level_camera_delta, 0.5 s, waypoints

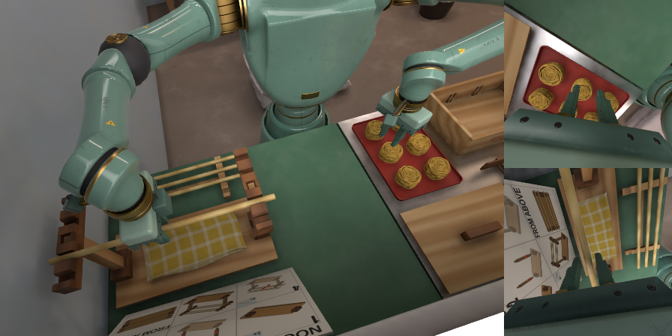R -211 483 178, -1 100 0, -27 0 96, 27. L 318 614 465, -1 100 -2, -55 1 84, 30. Base. Camera 731, -7 84 53, 100 9 0

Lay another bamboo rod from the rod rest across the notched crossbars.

R491467529 L500500500 B500500500
